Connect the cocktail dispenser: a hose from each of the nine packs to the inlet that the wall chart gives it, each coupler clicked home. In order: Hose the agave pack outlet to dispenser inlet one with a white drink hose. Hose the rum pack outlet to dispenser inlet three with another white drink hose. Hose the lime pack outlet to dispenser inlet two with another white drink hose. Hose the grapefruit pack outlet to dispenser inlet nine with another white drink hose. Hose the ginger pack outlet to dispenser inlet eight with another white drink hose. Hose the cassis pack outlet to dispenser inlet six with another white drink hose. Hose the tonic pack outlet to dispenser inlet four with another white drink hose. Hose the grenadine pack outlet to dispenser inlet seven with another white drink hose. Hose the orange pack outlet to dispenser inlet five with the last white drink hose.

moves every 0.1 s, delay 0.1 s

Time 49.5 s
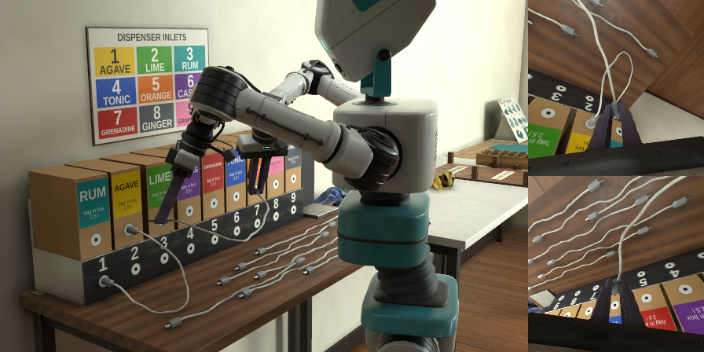C512 R491603681485591540407501463015e533528721 L437603610458591495500495400016e478525541

R470499464499484501500 L486499486499518500500
R468500463500484500500 L485500486499518501500
R465501462500484500500 L484501487499517501500
R464501461499485501500 L483501487499517501500
R462503463499486501500 L482503490499516501500
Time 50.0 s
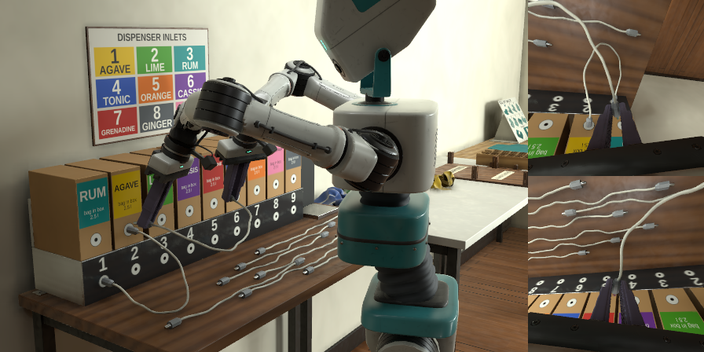C512 R473603661475591533422501438015e521528706 L429603602458590509466493406016e480530526

R460506466500487501500 L481505493499515501500
R461515470500489501500 L480508496499513500500
R464526476499491501500 L481510498499510500500
R473538486499494501500 L484512501500506501500
R481546495500496501500 L487512504500503501500
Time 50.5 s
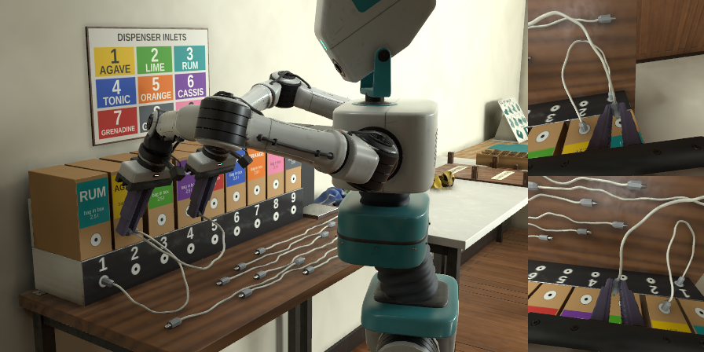C512 R453610643468591527437501422015e511536690 L419607599461590518443491418016e480536521

R487550502 L489512505
R490550506 L490511506500501500500e495502510
R489543510 L488510507
R487532511 L486507509
R488519509 L488504509
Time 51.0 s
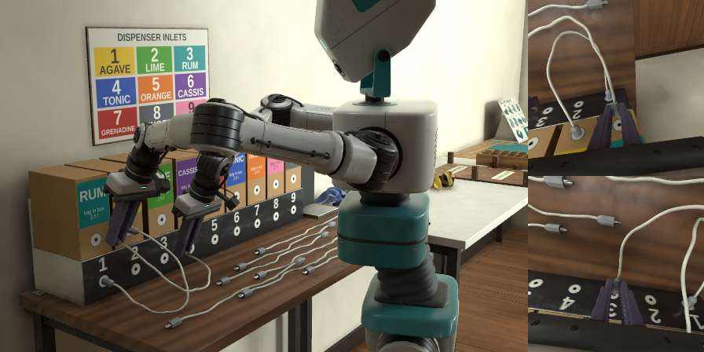C512 R445635644467591526440501420015e507550686 L412613602461590519440491421016e477539526

R491509507 L491501508
R495502505 L495500504
hold
hold
hold
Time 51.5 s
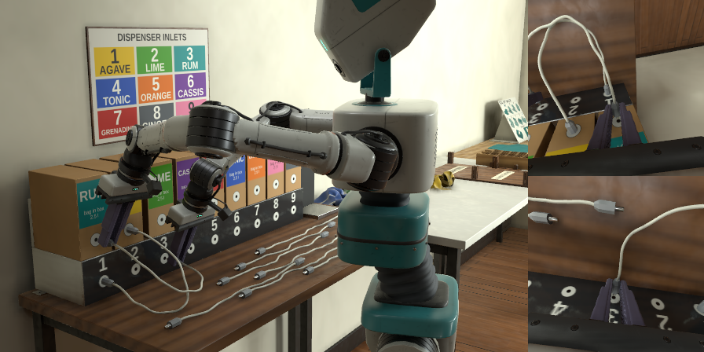C512 R441641648467591525440500420015e507554686 L408614605461590519440491420016e475540530

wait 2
R498500501
R497500502
R496500502
R495500503
R496500503
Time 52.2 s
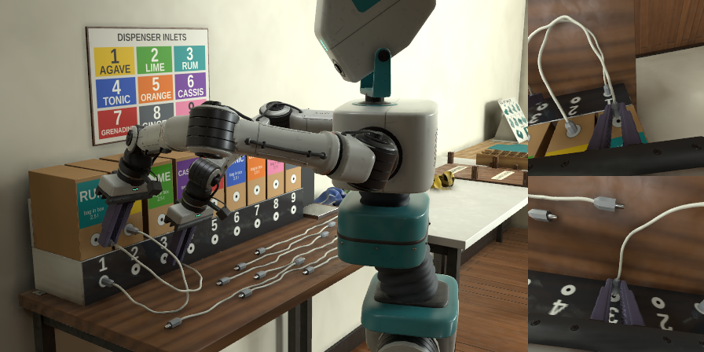C512 R439640648467591526440500420015e506554686 L408614605461590519440491420016e475540530

R496500503
R496500503
R494499504
R493499504500500501500
R492499505
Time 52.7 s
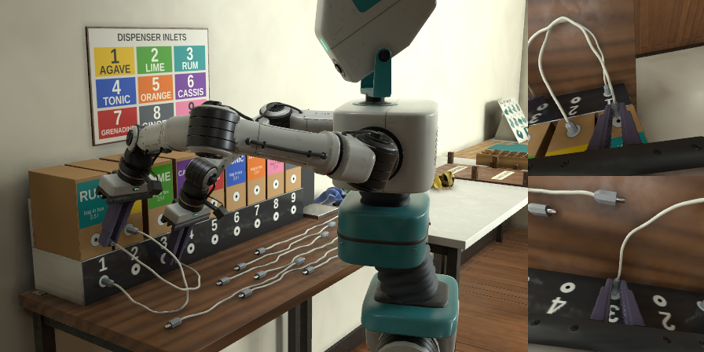C512 R438641650467591525440501420015e506555686 L408614605461590519440491420016e475540530

R493499505
R491499506
R490499507
R488499508
R487499509
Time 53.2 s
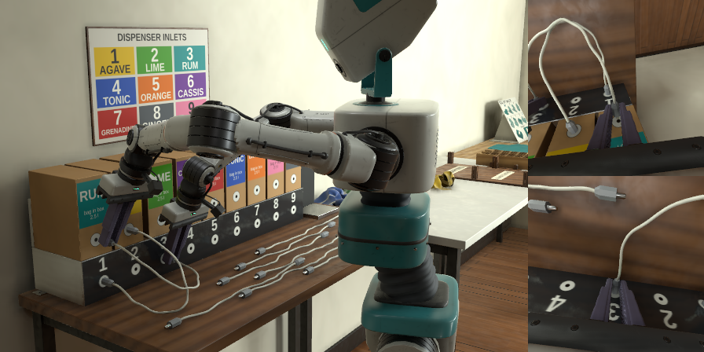C512 R437640650468592524440501420015e506555686 L409614605461590519440491420016e475540530

R487499509
R487499509
R485499511
R483499512
R498502501500500500500
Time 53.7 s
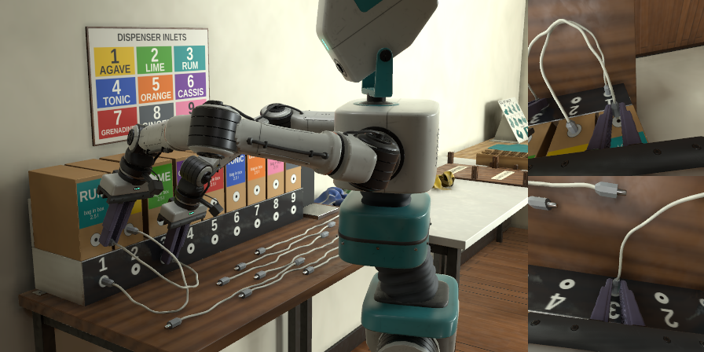C512 R436641651469592524440501420016e506556686 L409614604461590519440491420016e475540530

hold
hold
hold
hold
hold
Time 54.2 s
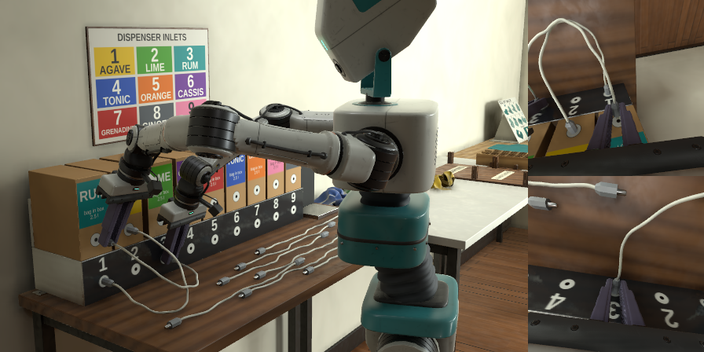C512 R436641651469592524440501420015e506556686 L408614605461590519440491420016e475540530

hold
L497501502
L495501503
L495501503
L495500503
L496500503
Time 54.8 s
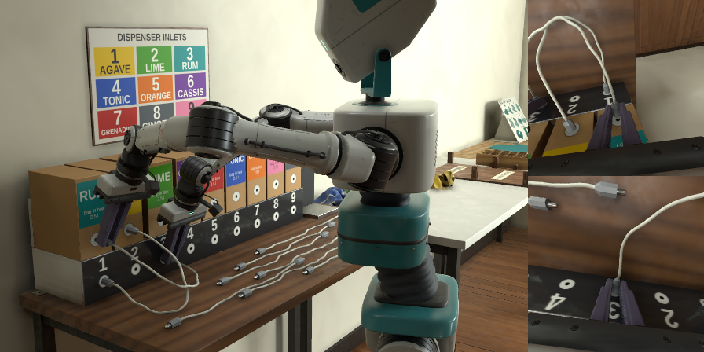C512 R436641651469592524440501420015e506556686 L407614606461590519440491420016e475540531

L496500503
L495501503
L495501503
L494499504
L493500505
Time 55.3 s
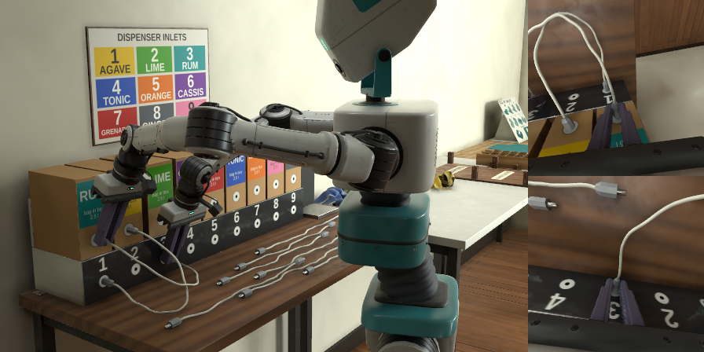C512 R436641651469592524440501420015e506556686 L405615607462591519440492420016e474541534

L492500505
L493499505
L492500506
L491500507
L489500507
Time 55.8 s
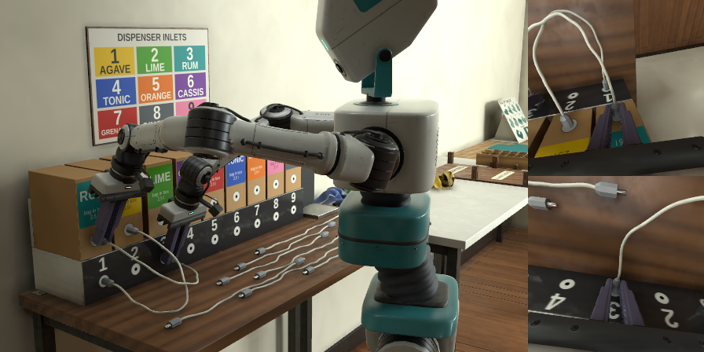C512 R436641651469592524440501420015e506556686 L404614608463591518440491420016e473541536

L488500508
L489499507
L487499509
L486499510
R498502501 L498502501500500500500
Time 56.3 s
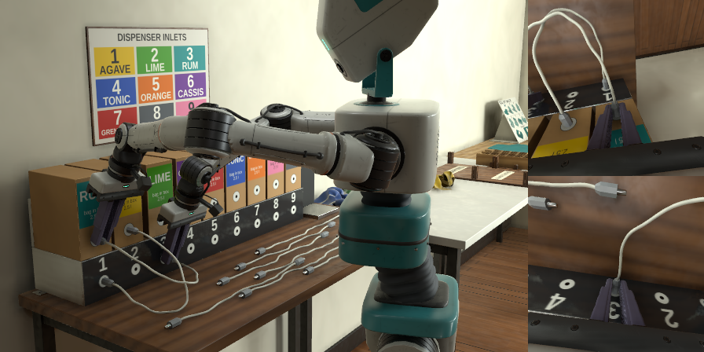C512 R436641651469592524440501420015e506556686 L403614608464592517440492420016e473542538

hold
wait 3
R498502501 L497502501
L498502501
R500502500 L500502500
R502502499 L502502499
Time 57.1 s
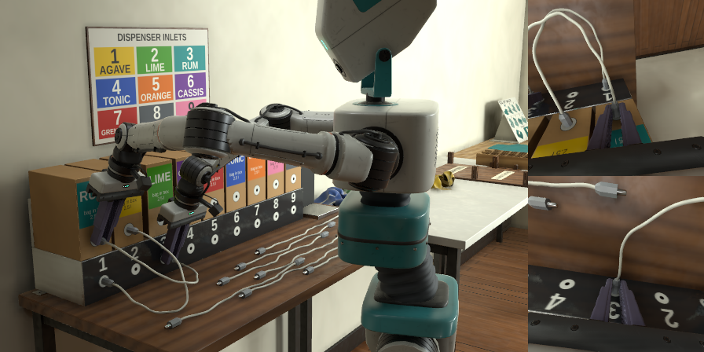C512 R436641651469592524440501420015e506556686 L403614608464592517440492420016e473542538

hold
hold
L500500500500500500500
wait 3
R502502499500500499514 L500500500500500500514
hold
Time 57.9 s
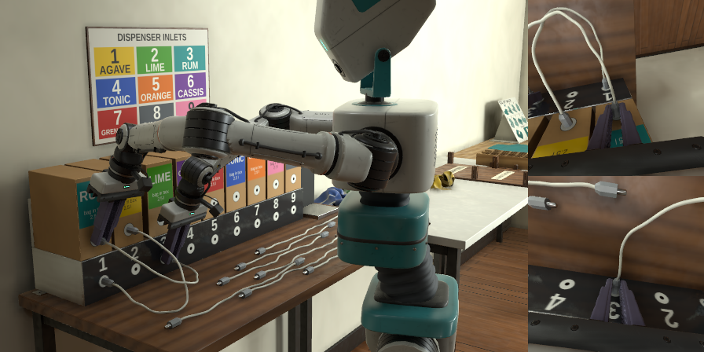C512 R436641651468592525440501420015e506555686 L403615608463591518440491420016e473542537

hold
hold
hold
hold
R500498499 L501499499
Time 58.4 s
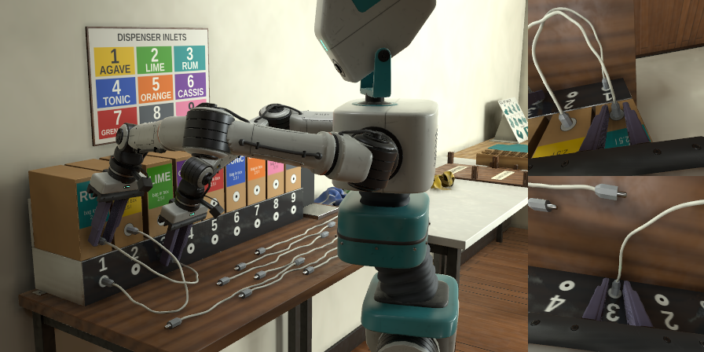C512 R437641651469592525440501420029e506556686 L403615608463591518440491420030e473542537

R504489497 L503497497
R508477494 L506494496500500499500
R514464491500501500500 L509489495
R519455490 L510485494500499500500
R522451491500502500500 L512483493500497500500
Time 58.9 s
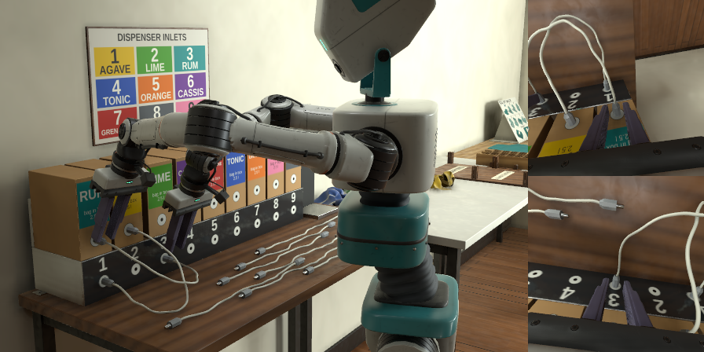C512 R441629647469592525440501420029e507550687 L406611606464592518440492420030e474540534

R524451493500504499500 L514484493500496500500
R528453497500507499500 L516485491500494499500
R532458504500509499500 L518486488500492499500
R536470514500513500500 L522490487501488499500
R540483525500517500500 L525495487501483500500
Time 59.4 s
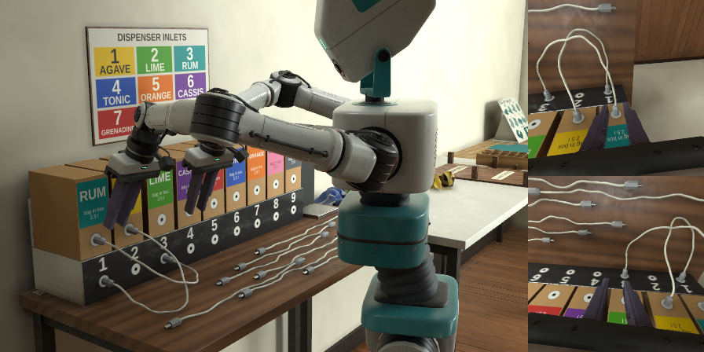C512 R456604646472592527431500428029e512534691 L415602601462591514450492413030e477535528

R541494533501519499500 L525499492501481500500
R540499537501520499500 L525500500501481499500e502488506
R540502540500520499500 L525501506501481499500
R541502541500520499500 L525502511501482499500
R541503542501519499500e524497531 L525502515500482499500
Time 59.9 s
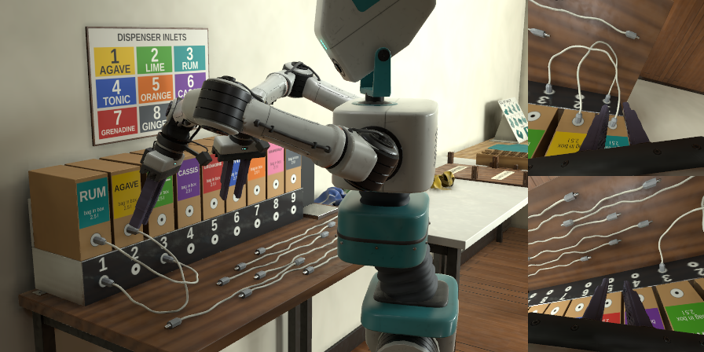C512 R478602665482592536410500456029e521529706 L429602600459591502484495401030e480529527

R540503542501519499495e527497531 L525502517501482500495
R540502542500519499500 L525502519501482500500
R540502542500519499500 L525501520501482500500
R540502543501518499500 L525502522501482500500
R540503542501518499500 L524502522501482500500
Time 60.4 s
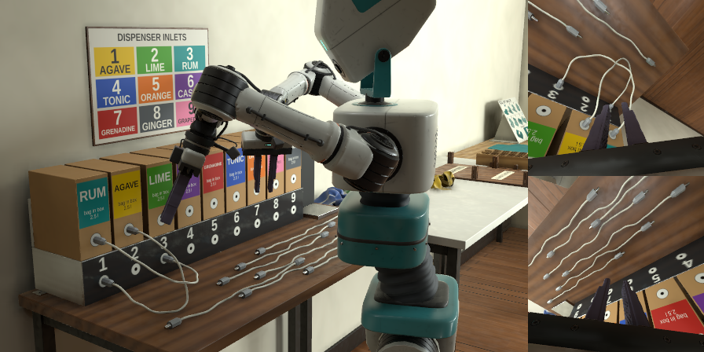C512 R500602687495592540401500489024e537529724 L443603610460591489518496402025e478524542

R540502542501518499500 L524502522501483500500e502493536
R540502542501519499500e547504525 L525502522501483500500
R540502541501519499500e549504521 L526502522501482500500
R540502540501519500500e551514520 L527502522501482501500
R540502540501519500500e553522518 L527501521501482501500
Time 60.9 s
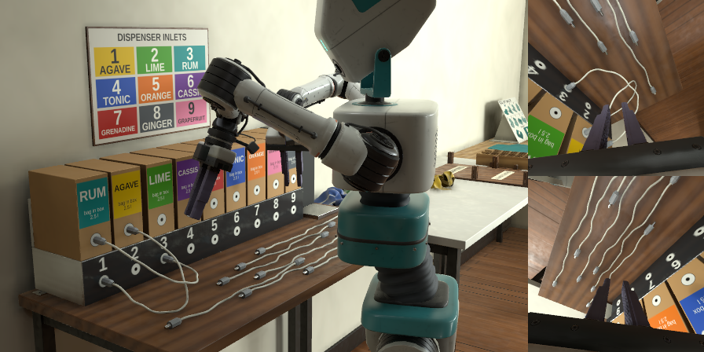C512 R522603710509591539403500523024e561533739 L456604622465591478550498413025e479522563

R539503539501519499500 L527502521501482501500
R537510535501518499500 L527510520501482500500
R533521530501517499500 L526522517501483500500
R524535521501512499500 L519536512501488501500
R515547513501508499500 L511547507500493501500
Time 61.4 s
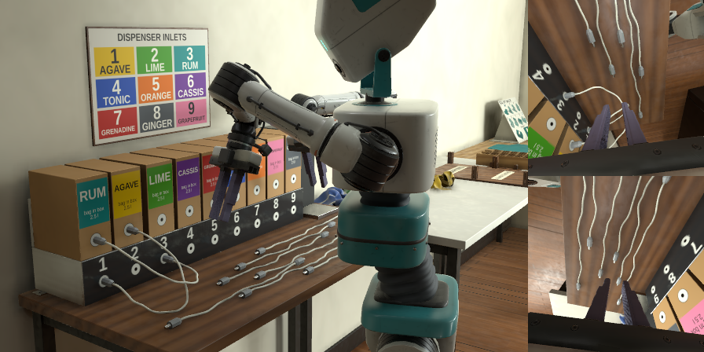C512 R541610728522591534416500554024e588549745 L471610632473591468575500434025e483525581

R508551507 L506551504500496500500
R504547504500502500500 L503548502
R502535502 L501535501
R500522500 L500521500501500500500
R499510500 L500510500
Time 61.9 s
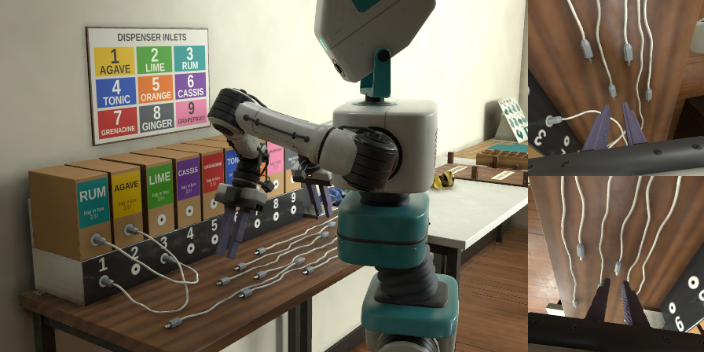C512 R545634731525591533419501559024e591556745 L474634634474591467579500438025e481538590

hold
hold
hold
hold
R500506500500501500500 L499506501
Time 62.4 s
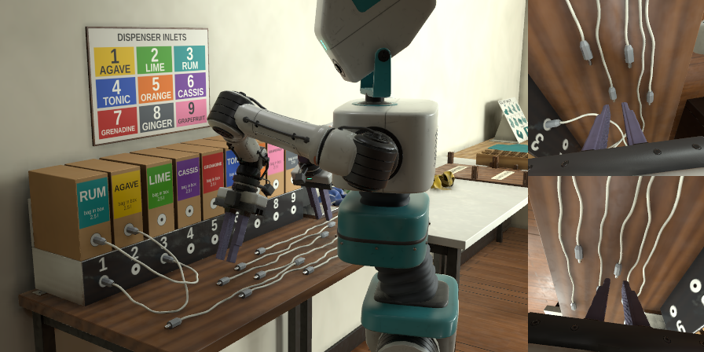C512 R545635731524591533419500558024e591556745 L474635634474591467579500438025e481540590

R500513500501502500500 L499513502
R500520500e493505501 L498520502e501506503
R500523500500502500500 L498523502e501513507
R500523501 L499522501e498520504
R499519501 L500519501e496524501
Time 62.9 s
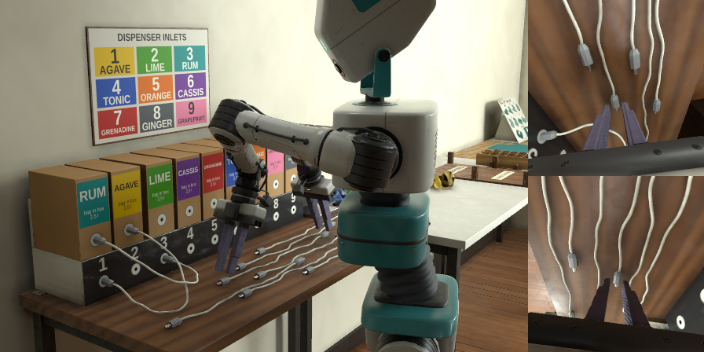C512 R545644731526591533421500561024e588557746 L473644635474591467579500439025e481544592

R500513500 L500513500
R501508499500500500475e499505500 L500508500500500500475e499506499
R500504499 L500504500e500504501
R500502500 L500502500
L500501500
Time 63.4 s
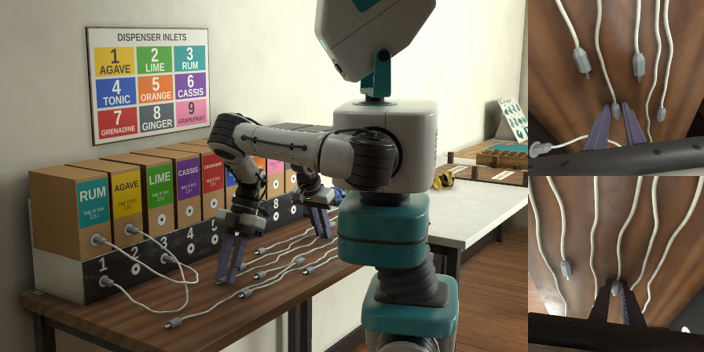C512 R545650731526591533421500561016e585559746 L473650635474591467579500439025e480551592

hold
hold
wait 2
R499490499500497500500 L500489501500502500500
R498477497500494500500 L500476502500505500500
R495462494500490500500 L500462501500510500500
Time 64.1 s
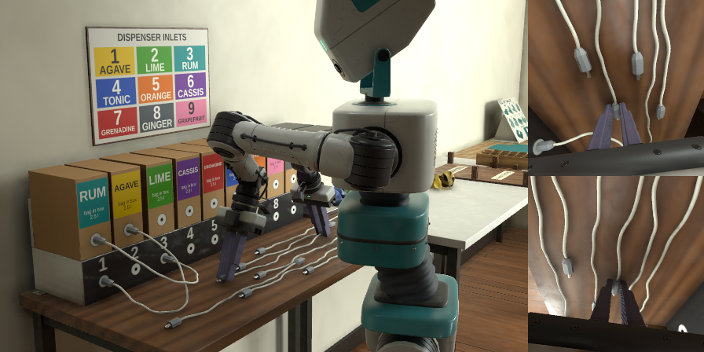C512 R544647731525591534419500559015e586559746 L473647635473591468577500437016e480550592

R491453490500487500500 L499453500501514501500
R487453486500485498500 L496452499501516501500
R484456483499483497500 L493456497501516501500
R479462481499482497500 L491463495502516502500
R477468478499482497500 L489468494503517502500
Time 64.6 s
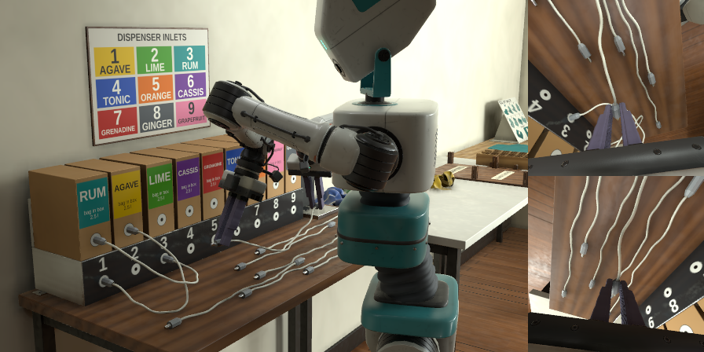C512 R537623724516591538406502534015e585555746 L471623634464591479557504418016e479534583

R475473475500482498500e465479497 L487473493503518502500
R473478474500482500500e465477493 L486478492503518502500
R471481472500482502500e465482491 L485481490504517502500
R469483470500482503500e465483489 L484483490504517501500
R467486468500482502500e464478485 L482486489504517501500
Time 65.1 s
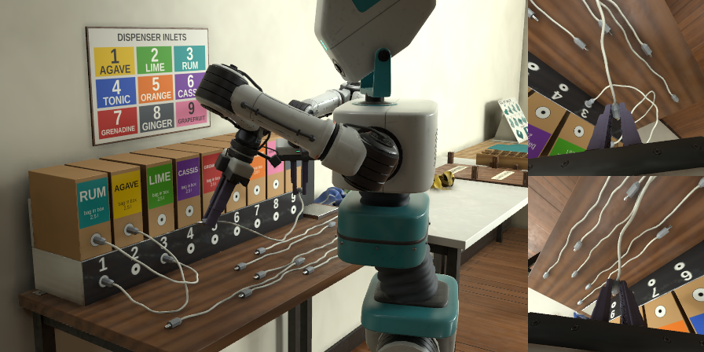C512 R523610709502591542400502500015e566544743 L463609630456590499526512404016e478525563

R465488466500483502500e464472480 L482488488504517501500
R464490463500483501500 L481490487505517500500
R462492462499482500500 L481491487505517500500
R462495461499483500500 L481494487504516500500
R462496461499484501500 L480496488504515500500
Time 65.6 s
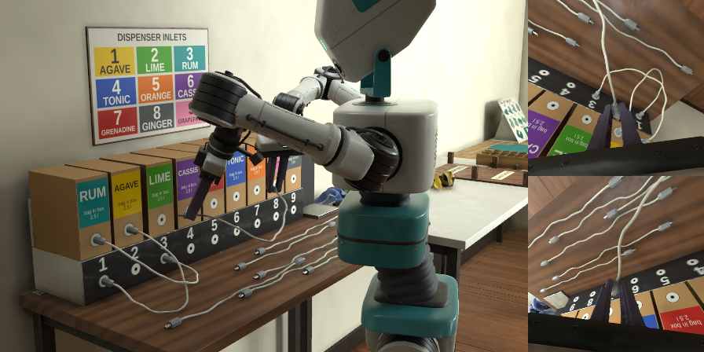C512 R503604690487591540406501467015e545533732 L453603623459589521494520402016e478527538

R462498461500484501500e468494471 L480498487504515500500e507513465
R461499461500484501500e471495470 L481499487503515499500e507513469
R461500461499485501500e473498471 L481500487503514499500e507514474
R461500461499486500500 L481501488503514499500
R460501462499487501500 L481501489503513499500
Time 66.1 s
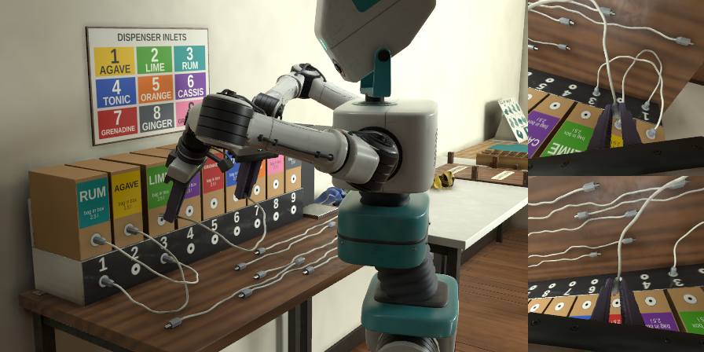C512 R481603668476591534419501442016e527530716 L442603616469587537468527409016e481534520

R460502463500487501500 L480501490503512499500
R460503464500488501500 L481503492503511499500
R459505465499489501500 L482507494502510499500
R458508467499490501500 L483516499502509500500
R460510471500491501500 L486527504502508500500
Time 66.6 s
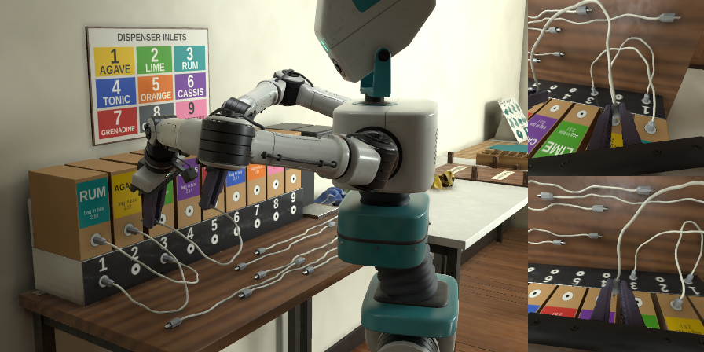C512 R459605648469591528434501425015e514534698 L432605612480586547450533420016e482542514

R469512482500494501500 L491538511501506500500
R478513493 L497546516501503500500e488517518
R486513502499499501500 L501549519500501500500e489516519
R489511506 L501547520e489518521
R488509510 L498540520e490516522
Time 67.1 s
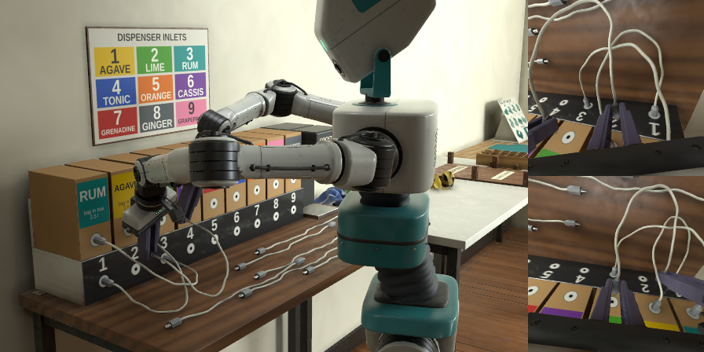C512 R446612642467591525440500420015e509540687 L429628620485585550444534425016e476552522

R487507511 L494531519
R488504510 L492518514
R491502507 L493508509
R495501504 L495502505
L498500502
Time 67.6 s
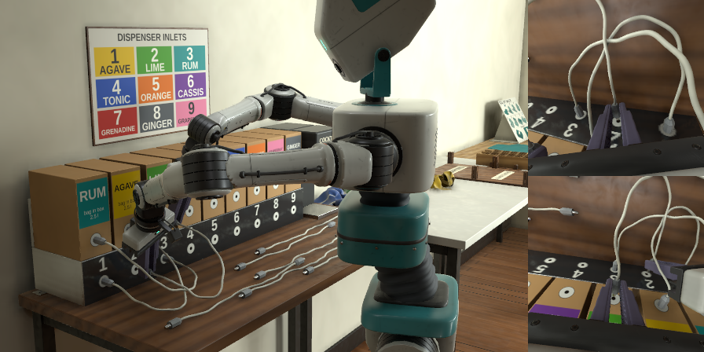C512 R440614646467591525440500420015e509542688 L426640627485585550444534425016e472559532

hold
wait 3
L499501501
L497501502500501500500
L496501503
L496500503
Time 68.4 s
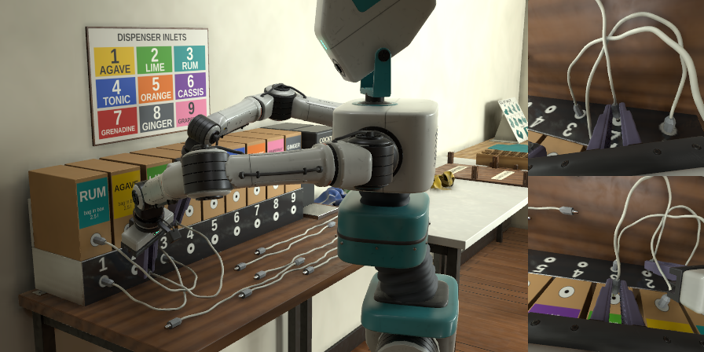C512 R440614647466591525440500420015e509543688 L425640628485585550443534425016e472560533

L496500503
L496500503
L495500504
L494499504
L493499505
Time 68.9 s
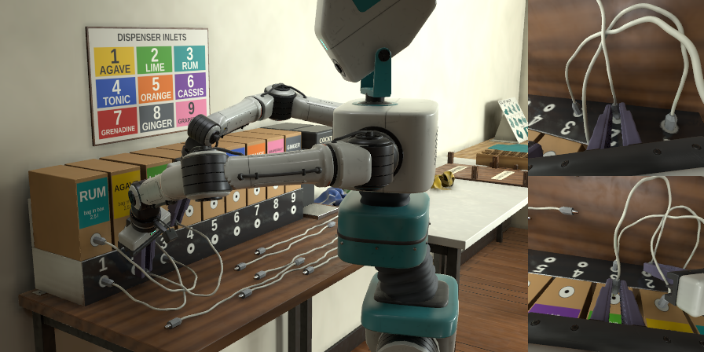C512 R440614647466591525440500420015e509543688 L424641629486585550443534425016e471560535

L492499506
L492499505
L491499506
L490499507
L488499508
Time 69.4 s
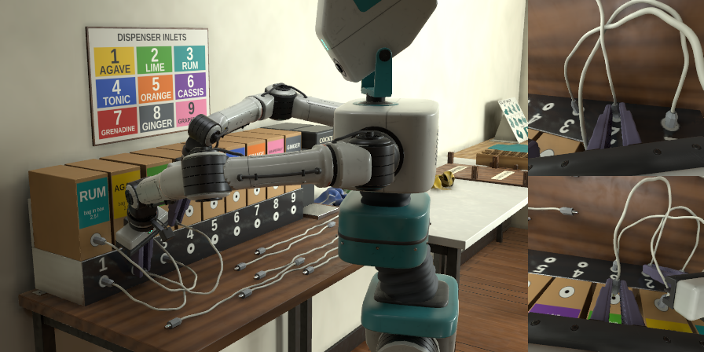C512 R440614646466591525440500420015e509543688 L422641630487586550443534425016e471561537

L487499509
L499501501500500500500
L499500501500499501500
hold
hold
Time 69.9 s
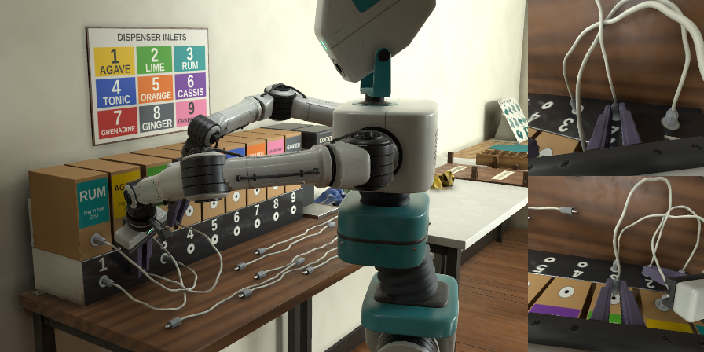C512 R440615647466591525440500420015e509543688 L422641631486586550443534425016e471561537

L499500502500500500500
hold
hold
R499500501499500498500 L499499502500499501500
R497500502497500496500
R496500502496500495500
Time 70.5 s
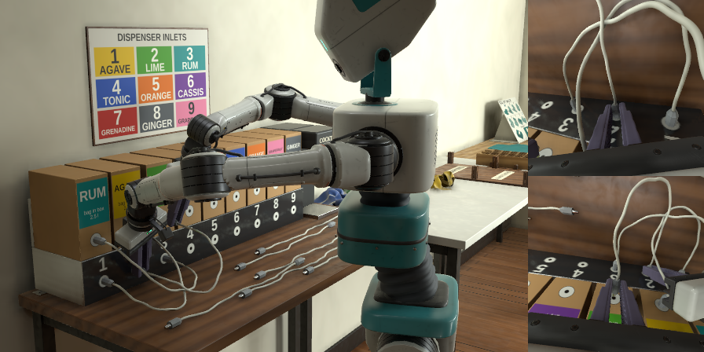C512 R440614647467591525440500420015e508543688 L422641631486585550444534425016e471561537

R496499502
R496500502
R496500503
R496500504
R495500504
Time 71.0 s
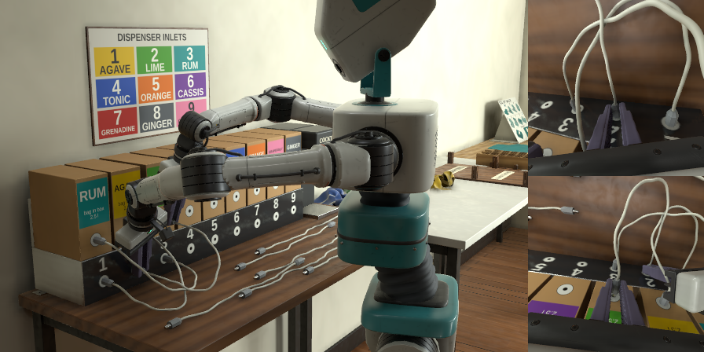C512 R438614648472593522440500420015e508544688 L422641631486585550444534425016e471561537

R494500504
R493500505
R492500505
R493500505
R491500506
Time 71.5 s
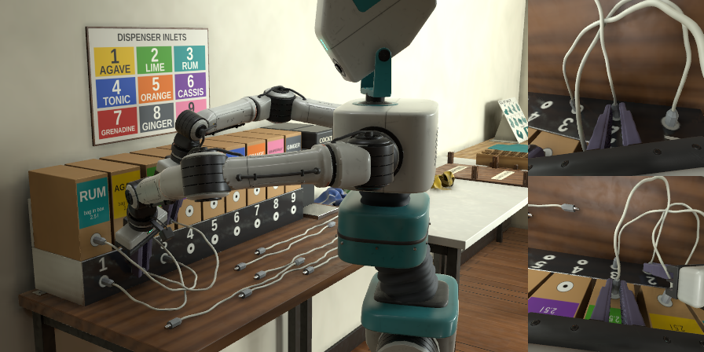C512 R437614649473594521440501420015e508544687 L422641631485585550444534425016e471561537

R490500507
R488500508
R488500509 L499499501
R489500509
R488500509
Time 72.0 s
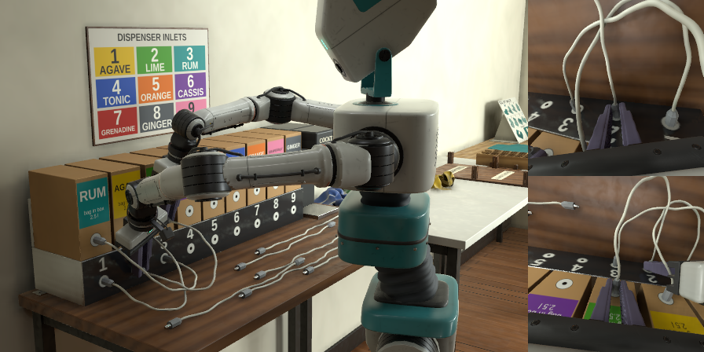C512 R435614650474594521440501420015e508545687 L422641631485585550444534425016e471561537

R486500511
R499501501500500500500 L499501501500500500500
hold
hold
R498501501
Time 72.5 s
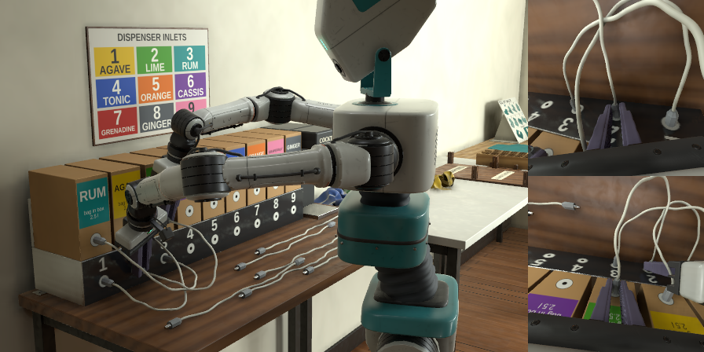C512 R435614650474594521440501420015e508545687 L422641631486585550444535425016e471561537

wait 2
R499501501
R500501499 L501501499
R502501498 L503501498
R503501498
L503501498
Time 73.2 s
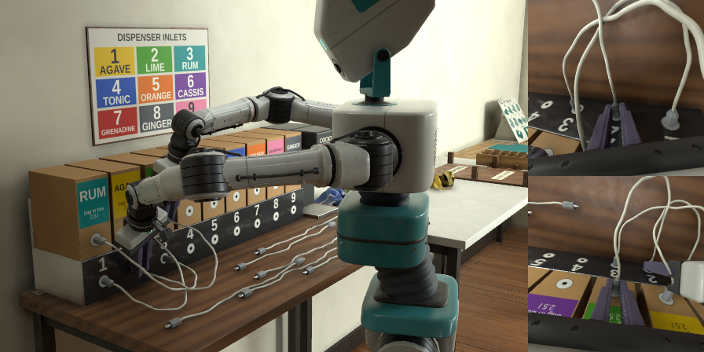C512 R435614650473594521440501420015e508545687 L422641631485585550444535425016e471561537

hold
hold
R501499500500500500500 L501499500500500500500
hold
hold
hold
R501499500 L501499500
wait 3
R501500500500500500514 L500499500500500500514
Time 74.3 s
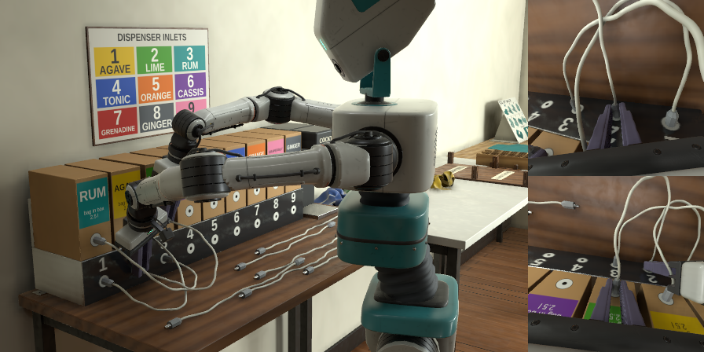C512 R435614650473594521440501420015e508545687 L422641631485585550444535425016e471561537

hold
hold
hold
hold
hold
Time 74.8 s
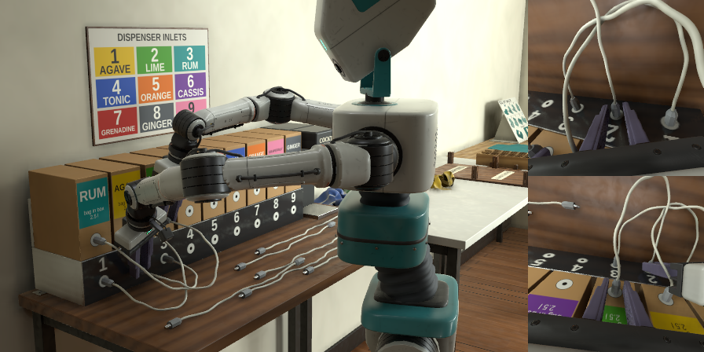C512 R435614650473594521440501420029e508545687 L421640631486585551444536425029e471562537

R500499500 L502499499
R503497498 L505491493
R506493495499500499500 L507481486498500501500
R508489495 L508468478
R508486496 L509459474499499500500
R510485496500501500500 L508456472
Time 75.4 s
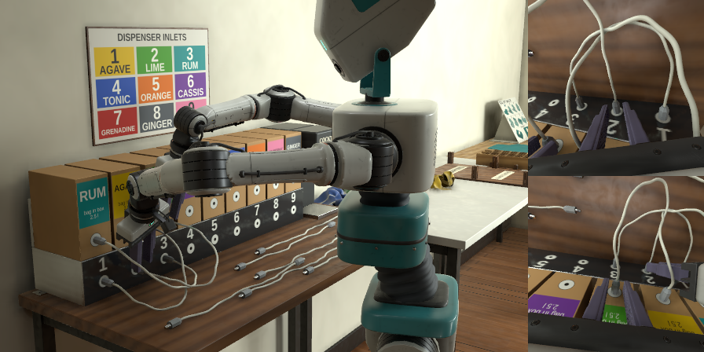C512 R437612649474594520440501420029e508543688 L424633625485585550444534425029e473557530

R512485495 L509456472499498500500
R515486496501501500500 L509456471499497500500e516479473
R519486498501503500500 L509459470499495500500e517479475
R528488500500504500500 L509466470498491500500e518483476
R536491503500505501500 L510474471496487501500
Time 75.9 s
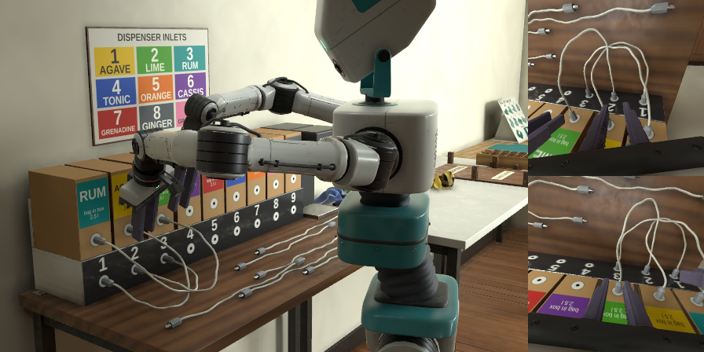C512 R445604646474594522438501422029e510538690 L429609610481586548448533421030e481545514

R537496509501507500500 L512486479495485501500
R532498515501508500500 L513496487495484501500
R527501519501508500500 L514501491495483501500
R525501522501508500495 L516501494495482501495
R523500523501508500500 L517500495495483501500
